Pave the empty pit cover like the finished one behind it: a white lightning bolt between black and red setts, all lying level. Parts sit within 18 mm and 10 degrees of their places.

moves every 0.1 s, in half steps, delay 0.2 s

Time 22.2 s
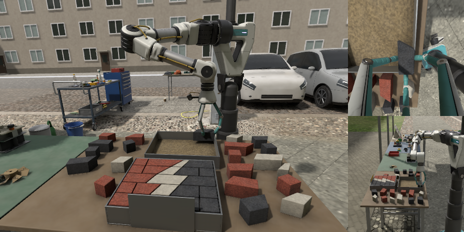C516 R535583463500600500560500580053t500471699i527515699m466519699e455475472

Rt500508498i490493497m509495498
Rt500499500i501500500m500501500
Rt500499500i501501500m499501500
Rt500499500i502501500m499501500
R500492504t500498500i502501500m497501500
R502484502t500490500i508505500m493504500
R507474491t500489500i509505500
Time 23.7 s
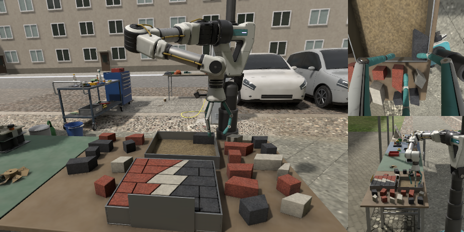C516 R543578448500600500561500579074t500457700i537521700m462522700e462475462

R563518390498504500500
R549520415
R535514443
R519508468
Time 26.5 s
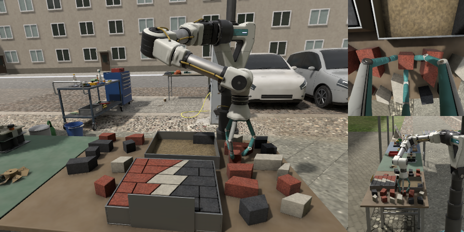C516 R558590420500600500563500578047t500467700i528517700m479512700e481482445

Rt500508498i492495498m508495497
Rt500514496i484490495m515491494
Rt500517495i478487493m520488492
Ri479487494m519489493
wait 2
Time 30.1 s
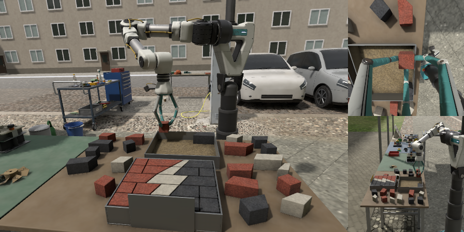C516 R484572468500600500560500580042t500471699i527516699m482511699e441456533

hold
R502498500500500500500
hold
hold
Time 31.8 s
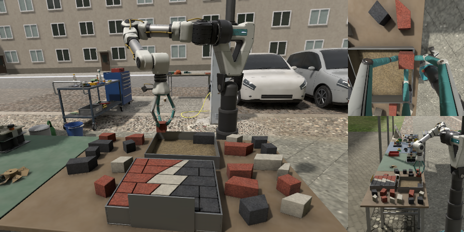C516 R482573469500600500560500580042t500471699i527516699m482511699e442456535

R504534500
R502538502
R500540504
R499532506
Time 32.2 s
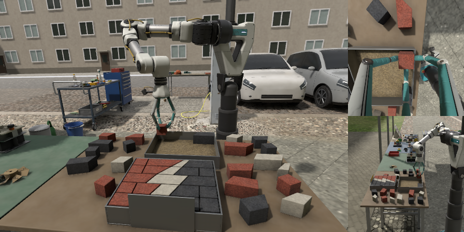C516 R482578469500600500560500580042t500471699i526516699m482511699e441457531

R497524508
R499514508
hold
hold
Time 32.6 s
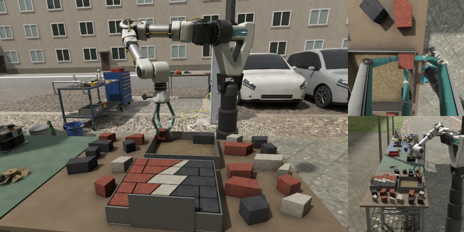C516 R482583470500600500560500580042t500471699i526516699m482511699e441458529

hold
Rt500511497i485490495m513494496
Rt500504499i495497499m505498499
Rt500499500i501500500m499500500
Rt500499500i501501500m499501500
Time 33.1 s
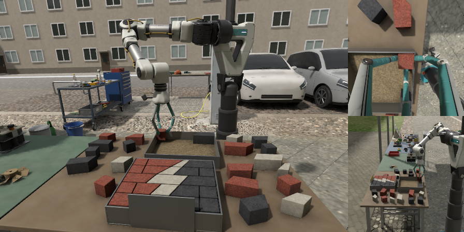C516 R481583470500600500560500580042t500470699i526516699m482511699e441458529

Rt500499500i502501501m499501500
R502498500498498500500t500499500i503501501m498501500
R502492500t500495500i506503501m494504500
R504486500t500489500i514507500m484509500
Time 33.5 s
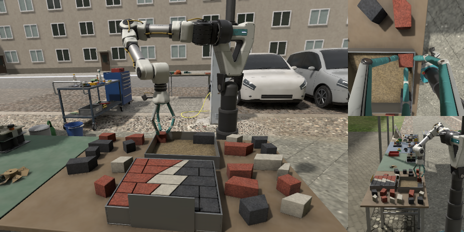C516 R481583470500600500560500580045t500468699i527517699m480512699e441458529

R511476493500496500500t500484500i519510500m481511500
R525470484500492500500t500482500i517509500m480511500e499506494
R549474464500482500500t500482500i514508500m483510500e496516460
R575482445500474500500t500484500i512507500m484509500e497530420
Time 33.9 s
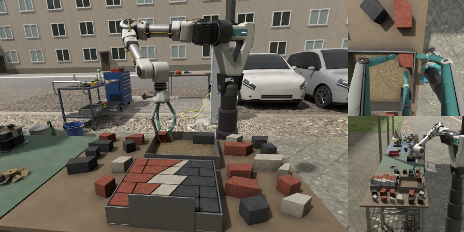C516 R482581469500600500558500581079t500454699i543525699m463521699e441457529

R602490427500464500500t500491500i507504500
R621494417500458500500i502501500
R635496416500452500500
R644498421500452500500
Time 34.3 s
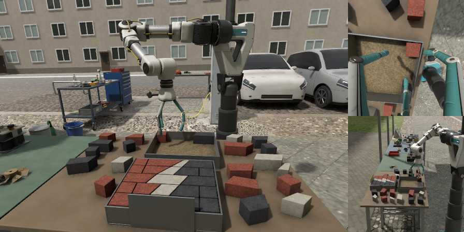C516 R493579461500600500546500589115t500436699i556532699m446531699e441462513

R650498428500452500500
R653498438500452500500
R656496446498450500500
R659498456498450500500
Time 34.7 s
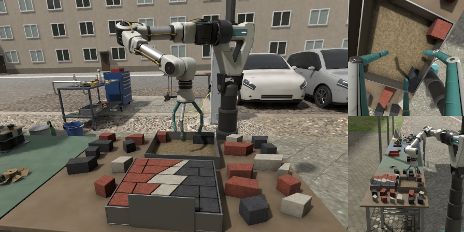C516 R515579448500600500521500598115t500436699i555532699m445532699e448469485

R662502466498452500500e601532352
R660506476500452500500e612530362
R651514485500456500500e614526377
R636520492500460500500e608528400
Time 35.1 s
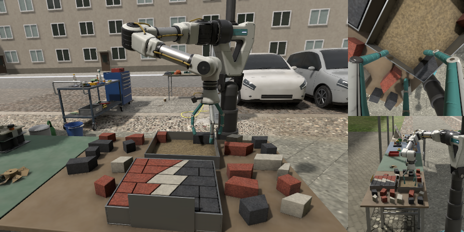C516 R540579440500600500494500600115t500436699i555532699m445532699e464475460

R604522499500468498500e586522430
R573518504500478498500e558516457
R541510504e528512481
Re508506495
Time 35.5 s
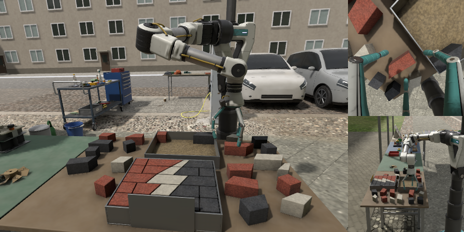C516 R561582438499600500473500596115t500436699i555532699m445532699e480478445

R508500503498498500500
hold
R502498502
hold
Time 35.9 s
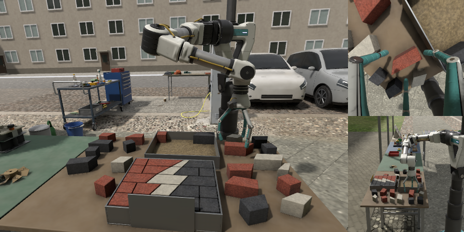C516 R564583439500600500470500595115t500436699i555532699m445532699e482479444

hold
hold
R498498504
hold
hold
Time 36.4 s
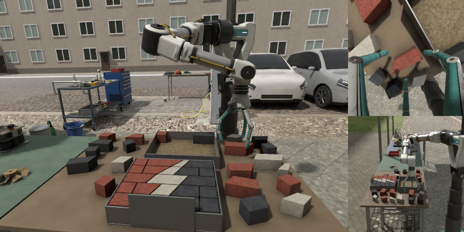C516 R564583438500600500470500595115t500436699i555532699m445532699e482479444

hold
hold
R500516502t500504500i497498500m503498500
R498532502t500506500i495497500m505497500
R496540502
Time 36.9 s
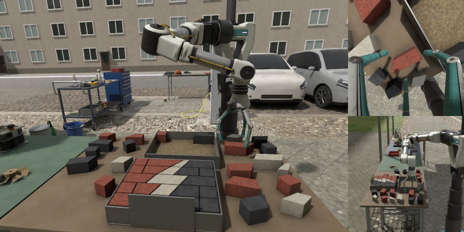C516 R564583439500600500470500595114t500436699i555532699m445532699e482479444

R498534504t500506500i495497500m505497500
R500520504t500506500i495497500m505497500
Rt500506500
R502504502t500505500i495497500m505497500
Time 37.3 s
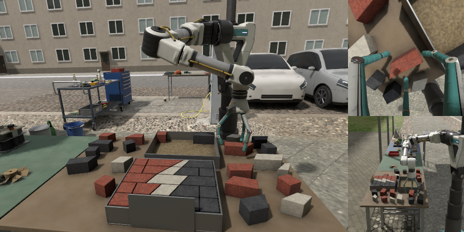C516 R563589439500600500470500595102t500443699i550529699m450529699e482482444

Rt500505500i496497500m505497500
Rt500505500i496497500
Rt500505500i500500501m504498500
Rt500505500i501500500m504498500
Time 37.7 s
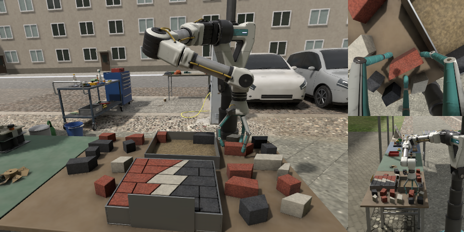C516 R563590439500600500470500595089t500450699i545526699m456525699e483482444

Rt500505500m504498500
Rt500505500m504497500
Rt500505500m504497500
Rt500505500m504498500
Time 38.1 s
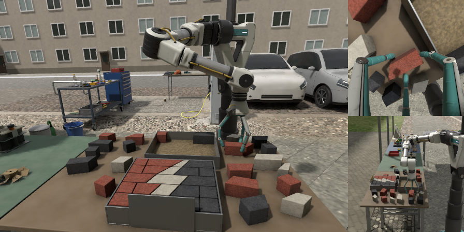C516 R563590439500600500470500595081t500457699i546526699m461523699e483482444

Rt500505500m504498500
Rt500505500m504498500
Rt500505500m504498500
Rt500505500m504498500
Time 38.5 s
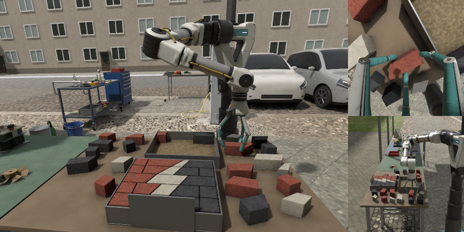C516 R563590439500600500470500595073t500464699i546526699m466520699e483482444

Rt500505500m504498500
Rt500500501m504497500
Rt500499500m504497500
Rm500499500
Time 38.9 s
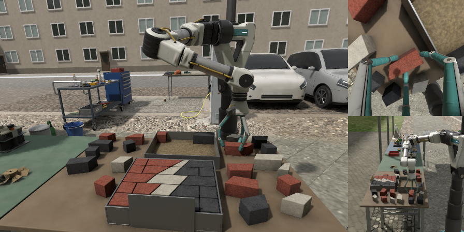C516 R563590439500600500470500595066t500468700i546526699m470517699e483482444

Rt500514496i484491498m515492496
Rt500527492i467482494m530483489
Rt500535488i455475488m541476482
R502496504m539475483
Ri459476489m538474483
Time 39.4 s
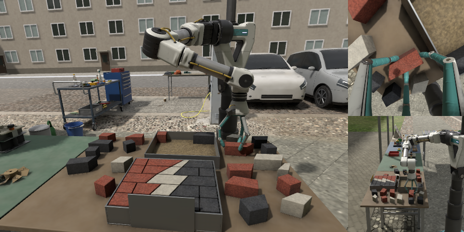C516 R563591439500600500470500595059t500471698i542524699m475517699e483482444

Rt500531490m538473483
Ri461478489
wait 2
Rm538472483
hold
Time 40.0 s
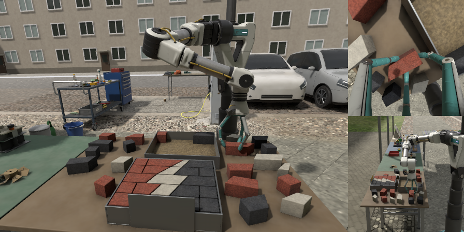C516 R563590439499600500470500595057t500472698i540523699m475517699e483482444

R502494504
hold
hold
R502490504m538471482
R502484504
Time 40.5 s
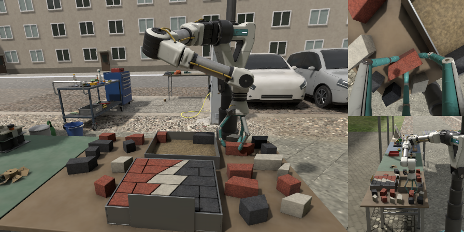C516 R563590439500600500470500595057t500472698i539523699m474516699e483482444

R502470502
R502456502
R500430502
R495404507
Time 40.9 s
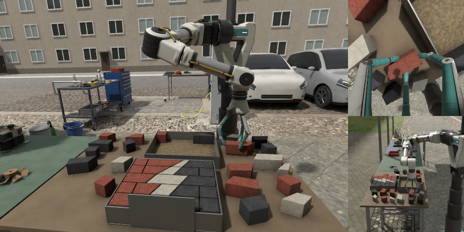C516 R564588439500600500470500595057t500471698i539523699m474516699e482481444

R479402512e454452526
R456416522500498498500e436454546
R421446533502496500500m538471482
R390470546502496500500
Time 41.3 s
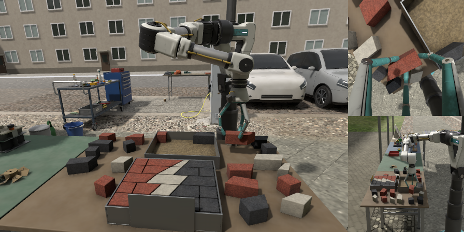C516 R562576439500600499470501595057t500471698i539523699m473516699e479477446

R366486554500494500500
R353492563500494500500
R349494568500494500500i464478490m538471482
R350494572500494500500
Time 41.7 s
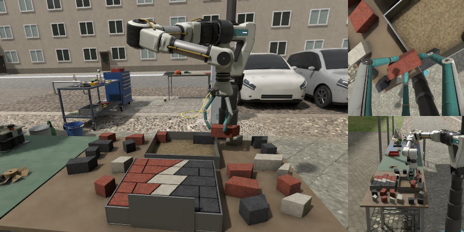C516 R542571447500600500467500594057t500471698i538523699m473515699e459471465

R350496572500494502500
R354498573500494502500
R364500570500494502500e452466703
R379502563500494500500t499532490i465478490m539471482
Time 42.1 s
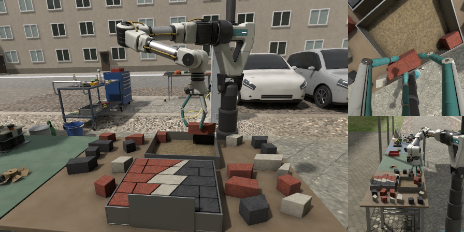C516 R517571458500600500464500593057t500471698i538523699m473515699e444467496

R408502550
R437502536500496500500
R466500521
Rt499532490i466478491
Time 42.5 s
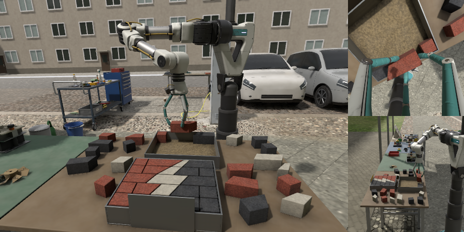C516 R500573466500600500461501592057t500471698i538523699m473515699e441462520

hold
hold
hold
hold
Rt499532490i467479491m539470481
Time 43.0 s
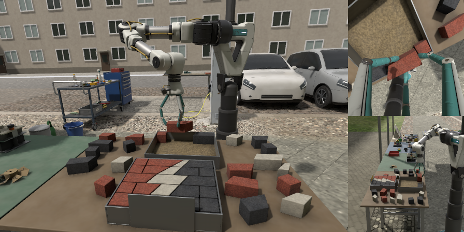C516 R498573467500600500461500592057t500471698i539523699m473515699e440461523

hold
R504496500
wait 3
Rt499532490i468479491
hold
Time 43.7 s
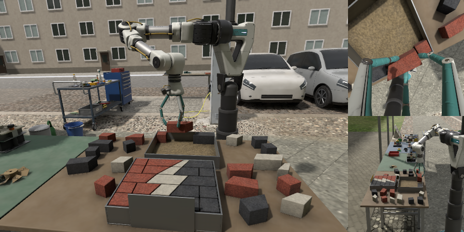C516 R498573467500600500461500592057t500471698i539523699m473515699e440461522

hold
R502500500
R500508500t499532490i469480491
R500522500
R500532500
R500536502
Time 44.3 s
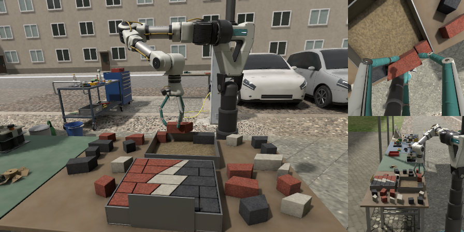C516 R498575467500600500461500592057t500471698i539523699m473515699e440461521

R498534504t499532490i470480492m539469481
R495528508t499532490
R493520511t499532490
R495510510t499531491
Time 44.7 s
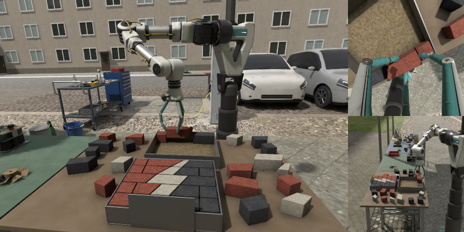C516 R497581467500600500461500592057t500471698i539523699m473515699e441462517

Rt499532490i471481492
Rt499533490
Rt499533490
Rt499533490i471482493
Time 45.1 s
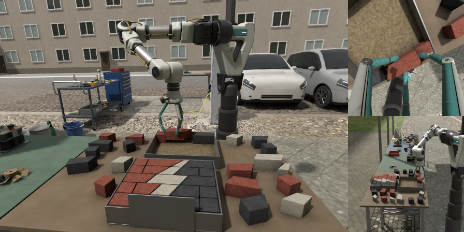C516 R496583468500600500461500592057t500471698i539522699m473515699e441462517

Rt499533490
R502500502t499517496i485491498m521483493
Rt500500499i500500501m500500501
Rt500499500i501500500m499501500
Rt500499500i502501500m499501500
R502496502t500498501i503502500m498501500
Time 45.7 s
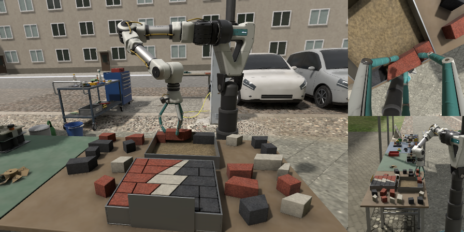C516 R496583468499600500461500592059t500469698i539522699m473515699e441462517

R502490502t500497500i504502500m497502500
R508480497500498500500t500488500i509506500m489506500e499504514
R517472488500494500500t500484500i510507500m486508500
R538472473500488500500t500486501i507505501
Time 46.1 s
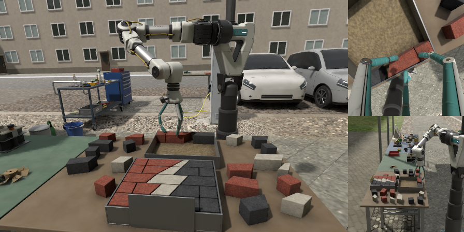C516 R496583468500600500461500592064t500467699i542524699m470517699e441462518

R564478452500480500500i502501501m494504500
R592486430500474500500i498498500
R612494410500466500500i496498500
R628496398500462500500i496498500
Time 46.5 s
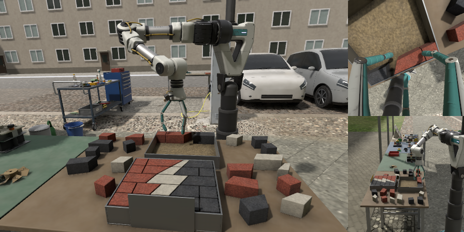C516 R504579462500600500452500588091t500451700i550529699m457524699e441464508

R635498396500460500500i496498500
R637496395500460500500i496498500
R637496395500458500500i497498500e590524337
R637496395500458500500e597518351
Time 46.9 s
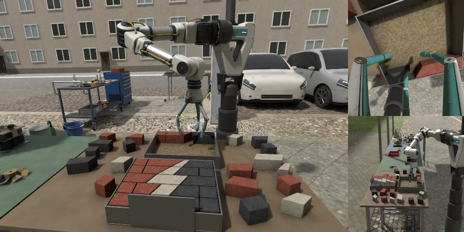C516 R524579445500600500435500576088t500451700i545526699m457525699e451470479

R637496395498458500500e606512362
R635498396498458500500e613512375
R635498396498458500500e615512389
R635496396498460498500e622512401
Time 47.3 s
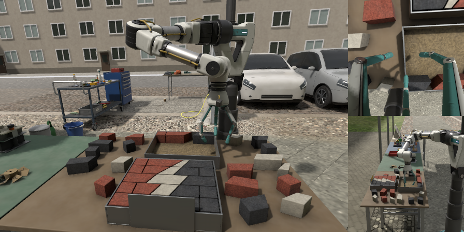C516 R545579428499600501419499559087t500451700i543525699m457525699e468473455

R635496396498460498500
R637498395498460498500
R637502397498458498500
R630510402498460500500
